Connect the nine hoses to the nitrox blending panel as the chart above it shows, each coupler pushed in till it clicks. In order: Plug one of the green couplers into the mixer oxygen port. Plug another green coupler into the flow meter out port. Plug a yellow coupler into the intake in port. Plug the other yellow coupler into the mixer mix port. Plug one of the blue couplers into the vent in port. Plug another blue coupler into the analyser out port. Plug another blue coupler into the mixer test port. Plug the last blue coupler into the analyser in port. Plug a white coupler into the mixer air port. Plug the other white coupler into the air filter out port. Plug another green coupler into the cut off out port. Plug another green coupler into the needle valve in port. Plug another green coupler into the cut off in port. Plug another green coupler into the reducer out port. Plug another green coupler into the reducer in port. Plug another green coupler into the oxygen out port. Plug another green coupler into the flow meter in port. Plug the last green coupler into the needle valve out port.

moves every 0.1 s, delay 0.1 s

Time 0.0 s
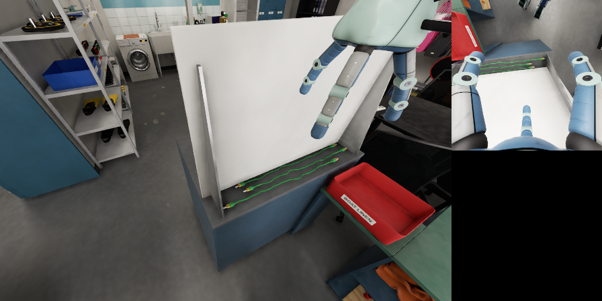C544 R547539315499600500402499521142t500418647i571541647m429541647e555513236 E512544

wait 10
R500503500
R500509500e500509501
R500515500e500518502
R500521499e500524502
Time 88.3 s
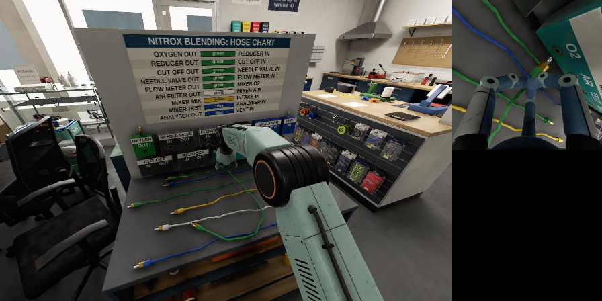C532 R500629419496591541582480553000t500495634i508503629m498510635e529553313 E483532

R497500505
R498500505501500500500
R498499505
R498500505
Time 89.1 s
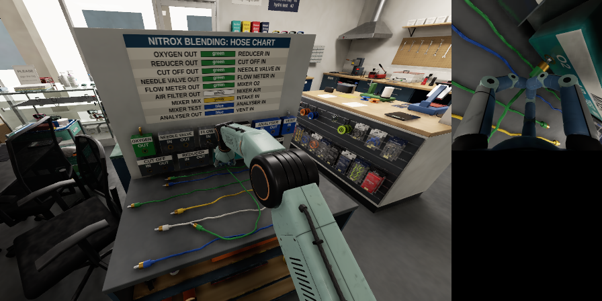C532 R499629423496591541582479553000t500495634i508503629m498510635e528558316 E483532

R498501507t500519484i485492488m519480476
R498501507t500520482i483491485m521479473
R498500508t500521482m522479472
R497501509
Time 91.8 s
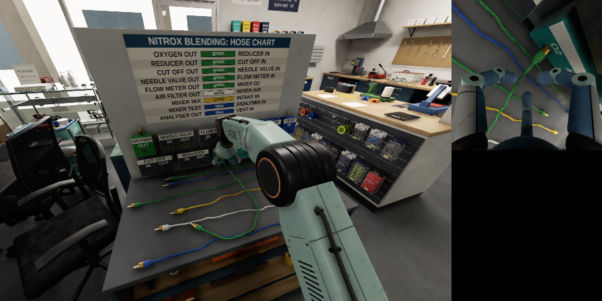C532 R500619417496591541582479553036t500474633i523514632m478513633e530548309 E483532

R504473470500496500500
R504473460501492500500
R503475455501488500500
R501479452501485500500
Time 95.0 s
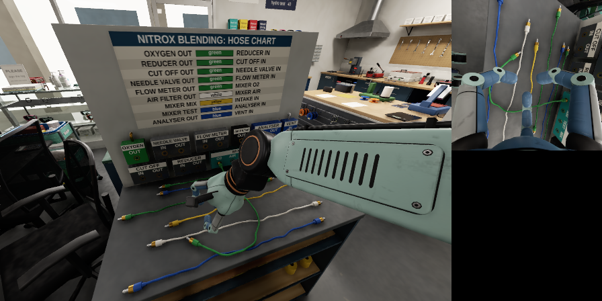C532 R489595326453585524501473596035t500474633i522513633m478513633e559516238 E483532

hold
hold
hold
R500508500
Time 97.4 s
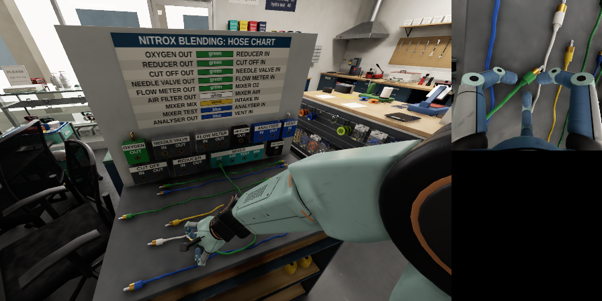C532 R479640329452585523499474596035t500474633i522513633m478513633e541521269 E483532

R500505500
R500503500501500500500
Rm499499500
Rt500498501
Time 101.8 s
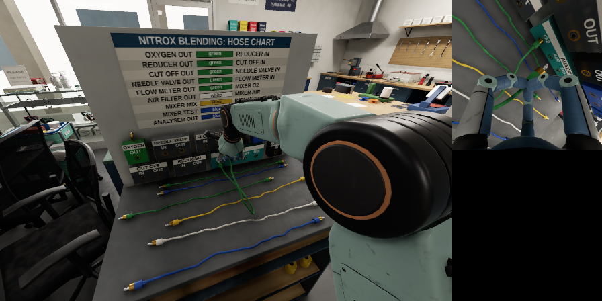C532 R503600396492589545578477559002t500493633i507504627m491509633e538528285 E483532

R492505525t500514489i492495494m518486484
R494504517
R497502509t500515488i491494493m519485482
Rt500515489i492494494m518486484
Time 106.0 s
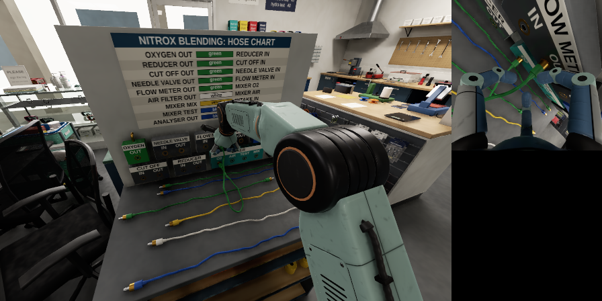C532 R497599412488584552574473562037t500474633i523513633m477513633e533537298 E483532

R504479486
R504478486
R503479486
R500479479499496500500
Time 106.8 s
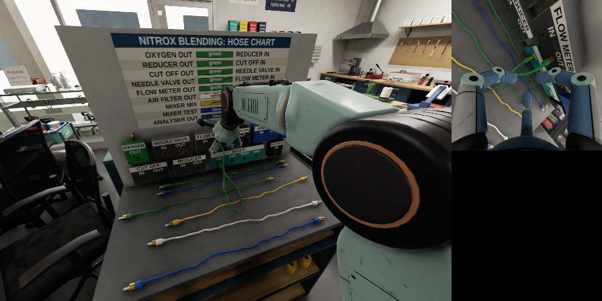C532 R495587393478584549560473575036t500474633i523513633m478513633e538526283 E483532

R479527473499469500500
R481526475499468501500
R482525477499468501500
R482524478499468500500
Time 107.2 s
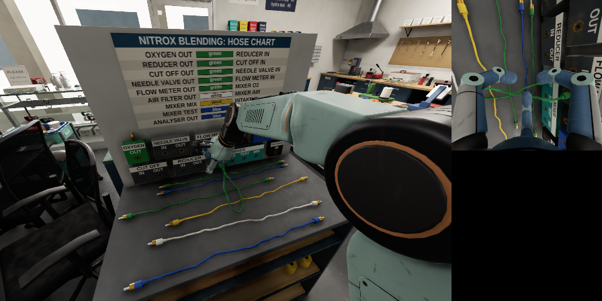C532 R486598381459585534521473594036t500474633i523513633m478513633e540525280 E483532

R482524478499468500500
R482524477499468501500
R482524478499469501500
R480526477500469500500
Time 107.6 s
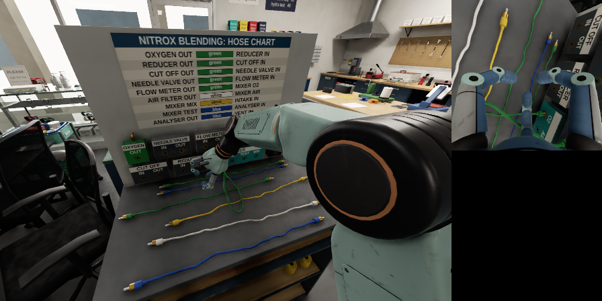C532 R477610369447585508471473592036t500474633i523513633m478513633e537528287 E483532

R479528475500469500500
R477531473499470500500
R475534474499472500500
R477533480500480500500
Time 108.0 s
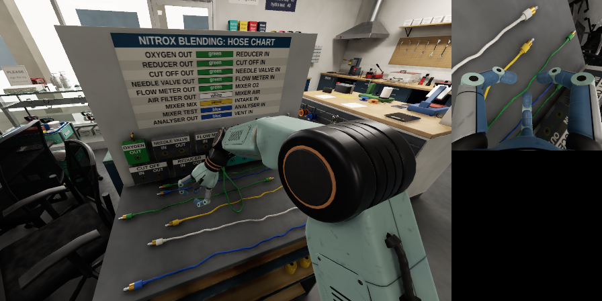C532 R467623357449585485434474571036t500474633i523513633m478513633e531535294 E483532

R481530487500489500500
R487522493500496500500
R491515496
R496508498
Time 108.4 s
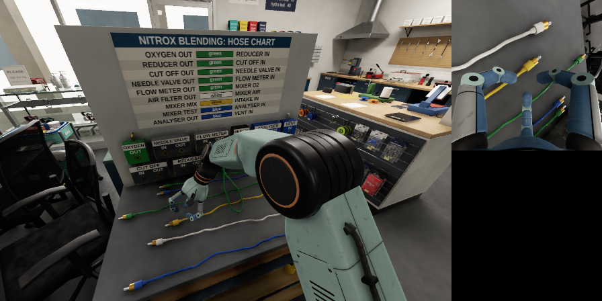C532 R461633353451585480427474563036t500474633i523513633m478513633e527539298 E483532

hold
hold
R500500500
R499501499
R495505496
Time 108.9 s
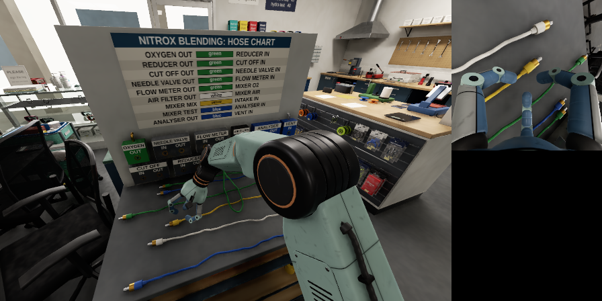C532 R460634352451585480427474563036t500474633i523513633m478513633e526539298 E483532

R491510492499500501500
R491515492
R494517494
R497514498
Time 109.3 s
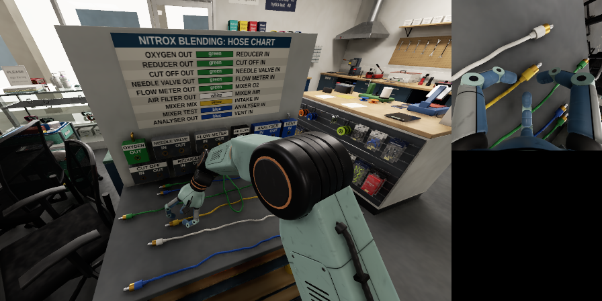C532 R457639350451584479428474564036t500474633i523513633m478513633e524541299 E483532

R498510499
R499506500
hold
hold
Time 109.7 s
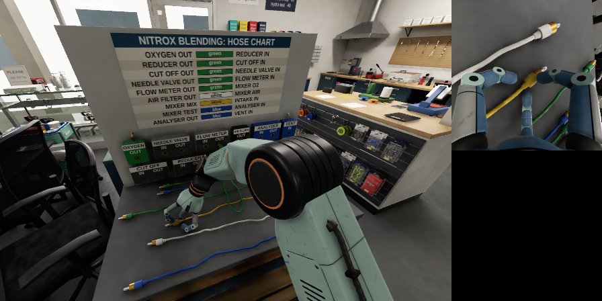C532 R456642349451584479428474564036t500474633i523513633m478513633e524542300 E483532

Rt500504500i495498500m504497500
hold
Rt500504500i495497500m504497500
Rt500504500i500499500m504497500
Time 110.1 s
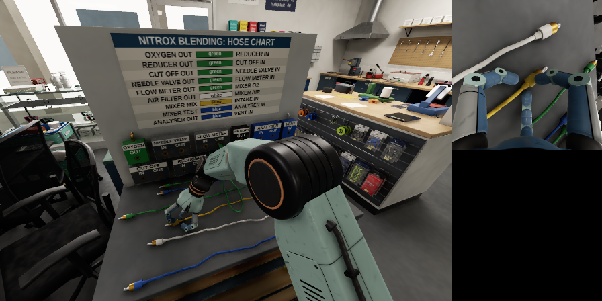C532 R456642349451585479427474564029t500477632i519512633m481511633e524542300 E483532

Rm504498500
Rt500503500m504498500
Rt500504500m504498500
Rt500504500m504497500
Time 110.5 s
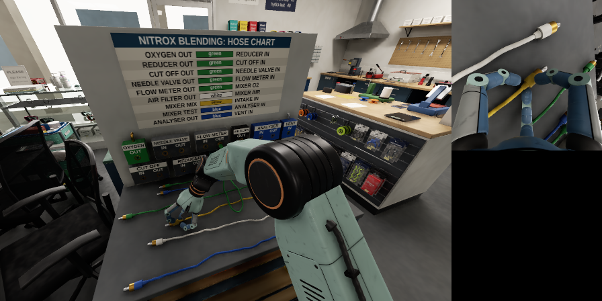C532 R456642349451584479428473564023t500481633i520511633m485508633e524542300 E483532

Rt500504500m504497500
Rt500504500m500500499
Rt500504500i499500500m499501499
Rt500504500m499501500
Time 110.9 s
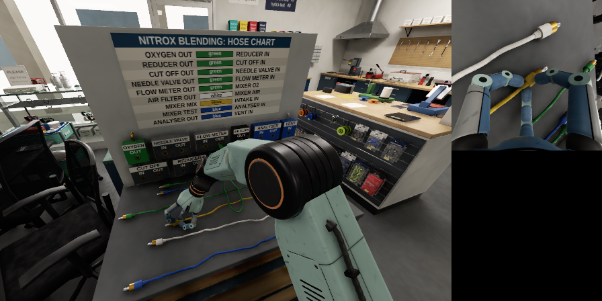C532 R456642349450584479428473564017t500487633i520511632m487507632e524542300 E483532

Rt500504500
Rt500502498i496497498m504498498
Ri495496498m505497497
Rt500502498i494496498m505497497
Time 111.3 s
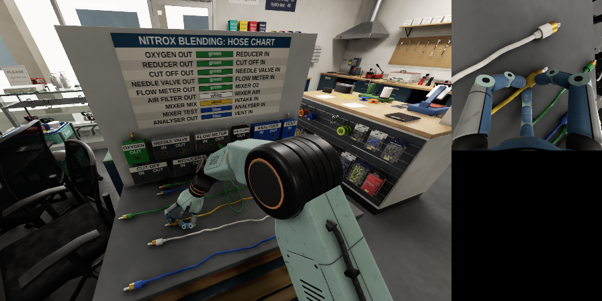C532 R456642349450584479428473564016t500489632i519511632m488507632e524542300 E483532

Ri495497498
hold
hold
R503491501
R506479502
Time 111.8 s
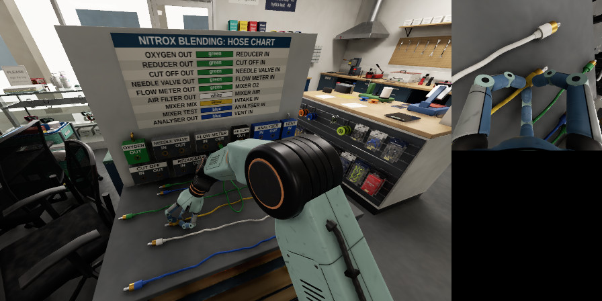C532 R457641349451584479428474564011t500489632i515508630m489507632e524541299 E483532

R507465503499500502500t500503498i498499500m504497497
R505456501499501503500t500504498i498499500m505496497
R499451498498501505500i497499499m506496496
R493448494498501507500t500505497i497498499m507495496
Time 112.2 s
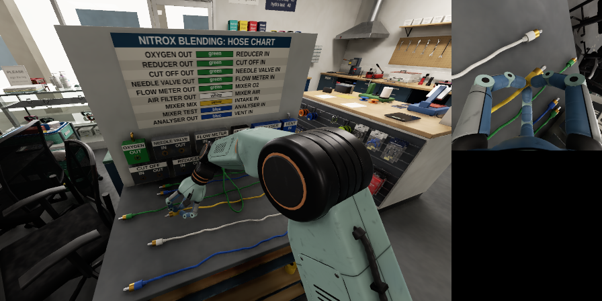C532 R459626350448583479429472565010t500490632i514508630m489507632e528537295 E483532

R490446493497502508500t500506496i496498498m508495495
R489446492497502508500t500507496i496497498m509494494
R488447492497502508500t500508495i495497497m510494493
R487447491497502509500m511493492
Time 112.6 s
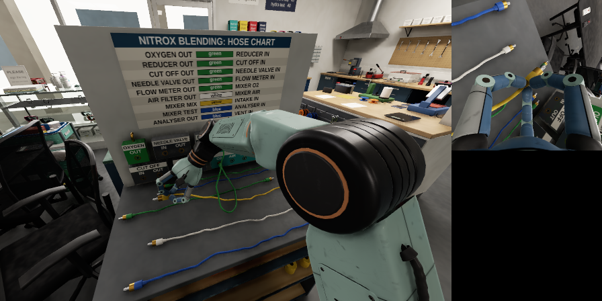C532 R454602347438575478435466568008t500490633i512507629m489507633e531531289 E483532

R487448490497501509500t500509494i495497498
R486447490497501509500t500509494i496498499m512491491
R486447491497502509500t500510493i496498499m512490490
R486449491497502509500t500510493m513490490
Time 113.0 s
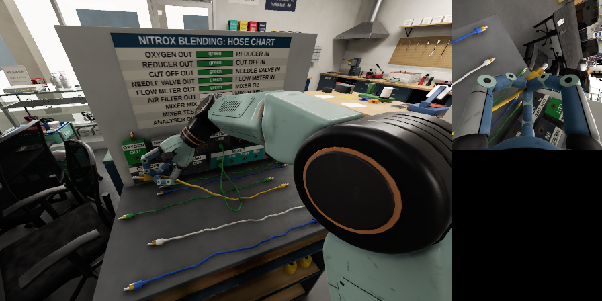C532 R447577343427564476442461571003t500492633i507504627m491508633e534527282 E483532

R486447490497502510500t500511492i496497498m514489488
R485448490497502510500t500512492i495497497
R485448490497502510500t500512491i494496496m515488486
R486447490497503510500
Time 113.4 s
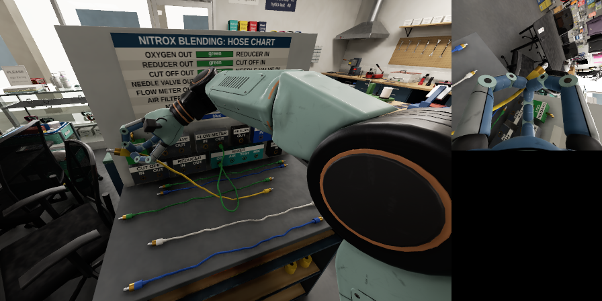C532 R441556339419554476449457574002t500492633i506504627m492509633e535525279 E483532

R487449490497503509500t500513490i493495495m517487485
R487448490497504509500
R488448490497505510500t500515489i492494494m518486483
R490447489498505510500
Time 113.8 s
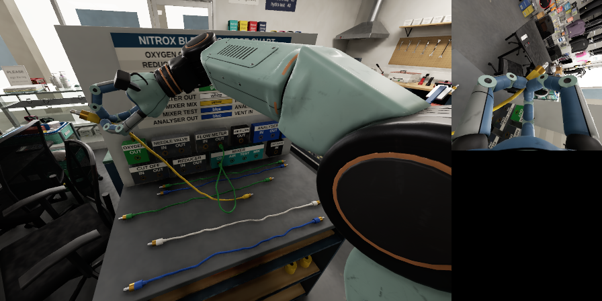C532 R435530334411540480461454580002t500492633i506504627m493509633e536524275 E483532

R492447488498507510500t500516488i491494493m519485482
R496452490498511509500t500516487i490493492m519484481
R510470493498515506500t500517486i489492491m520484479
R525493499498517502500
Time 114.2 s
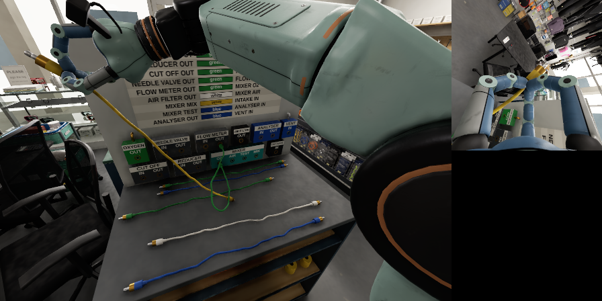C532 R434511331405529493479453586001t500493633i506505628m493509634e541520268 E483532

R537512506497517499500t500518485i488492489m521483477
R543523512496516496500
R544528515496515494500t500519484i487491488m522482476
R544529516496514494500
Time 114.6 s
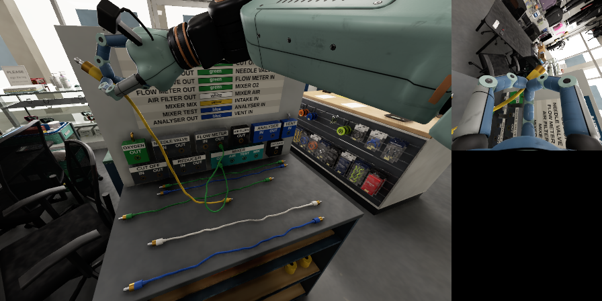C532 R449518334406532512497457590001t500493633i505505628m493509634e550517255 E483532

R544529516495513494500t500520483i486490487m523481474
R544529516495512493500
R544530517495512493500
R543530517495511493500
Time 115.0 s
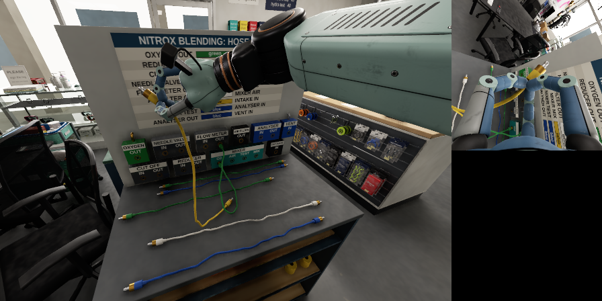C532 R468530342412540527511463592001t500493634i505505628m493509634e553516245 E483532

R543530517495511493500
R543531517495511494500
R543530517495511494500
R543530518495511493500
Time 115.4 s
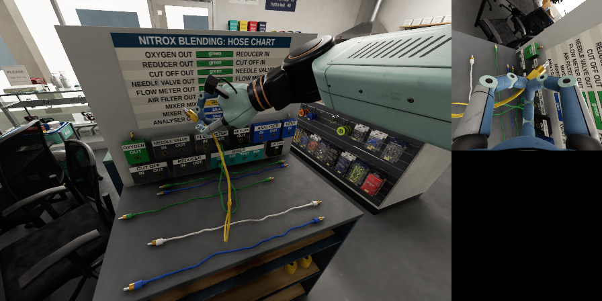C532 R487544349421549537523468592001t500493634i505505628m493509634e550516240 E483532

R544530518495511493500
R543530518495511494500
R543531518494511494500
R542530518494511494500
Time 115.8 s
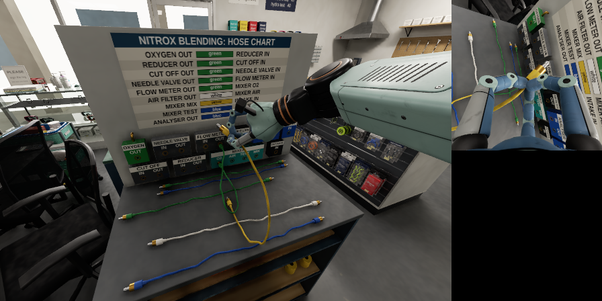C532 R509558358434559545537473589001t500493634i505505628m493509634e546516243 E483532

R543531519495511494500
R543531519495511494500
R543531519494510493500
R543531519494510493500
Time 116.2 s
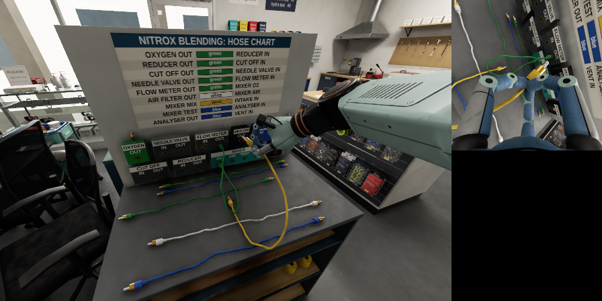C532 R528572365446568549548477584001t500493634i505505628m493509634e545517250 E483532

R543531520495511494500
R542531520495511494500
R542532521495510494500
R541532521495510494500
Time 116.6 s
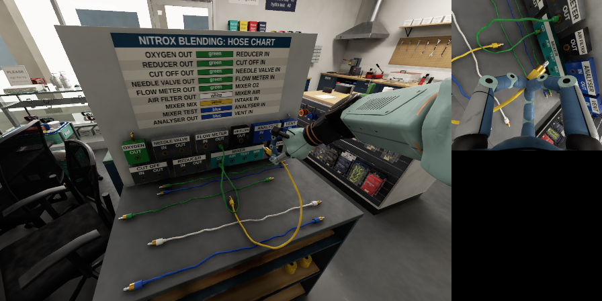C532 R546585374460576551559479578001t500493634i505505628m493509634e547518261 E483532

R541532521495511494500
R540531522496511494500
R540532523495510494500
R539532524495510494500
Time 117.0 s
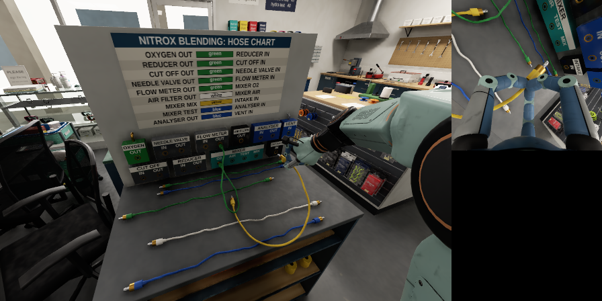C532 R562597382472582551568479571001t500493634i505505628m493509634e550520270 E483532

R537533525496510495500
R535534527496510495500
R533534530496509494500
R528534533496508495500
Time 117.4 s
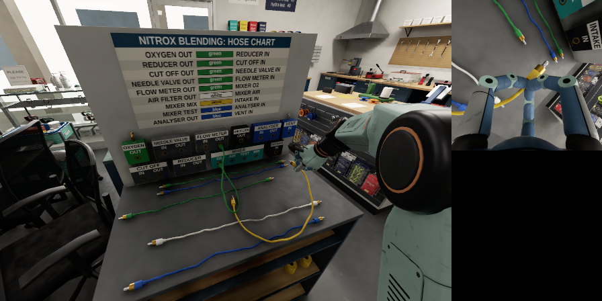C532 R580613394487587547576479561001t500493634i505505628m493509634e558529289 E483532

R515532539497507496500
R502530544
R491526548500502499500
R487522549
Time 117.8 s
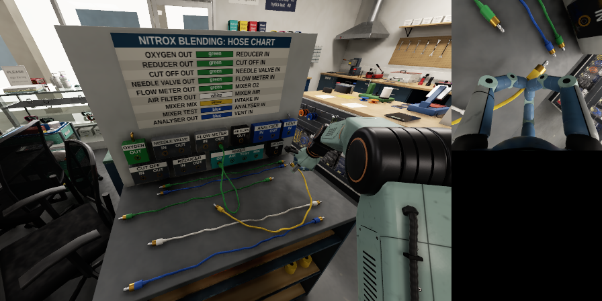C532 R584625410492589545579478557001t500493634i505505628m493509634e562538302 E483532

R486514544
R487507537
R490503527
R493501519t500519484i487491488m522482476
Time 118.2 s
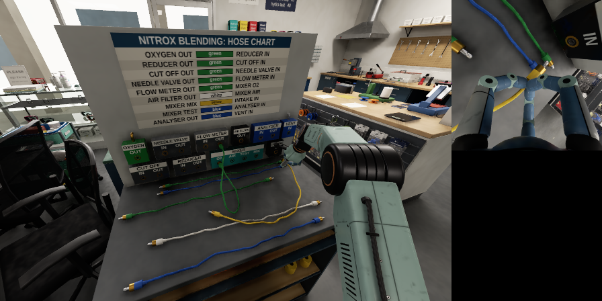C532 R578630428493589545580478557001t500493634i505505628m493509634e563555318 E483532

R496500510t500517486i489492490m520483479
Rt500515488i491493493m518484482
hold
Rt500516488
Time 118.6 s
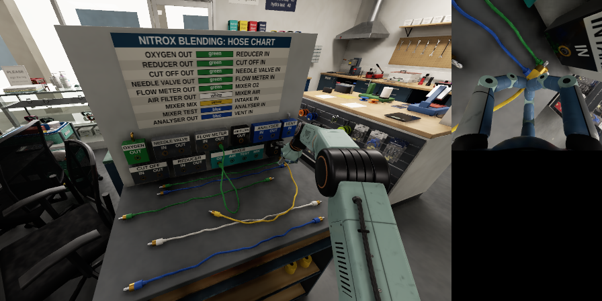C532 R577630431493589545580478556001t500493634i506504628m493509634e563557319 E483532

R500500501
R500499503
R500498504501499499500i490493492
R500498505
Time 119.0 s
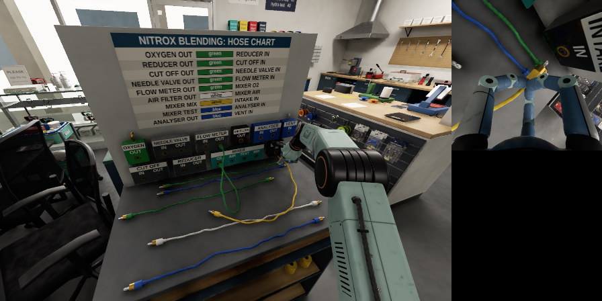C532 R577630432493589546579477557001t500493634i506504628m494509635e563558320 E483532

R499499505501499500500
R499499506
R500498506502500500500
R500498505502499500500
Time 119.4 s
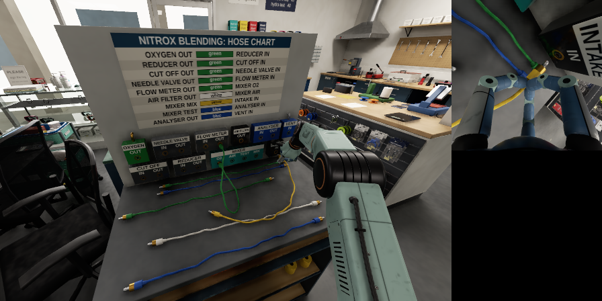C532 R577629434493588547579476557001t500493634i506504628m494509635e563560321 E483532

R500498505
R500499506501500500500
R499499506501500500500
R499498505502499500500
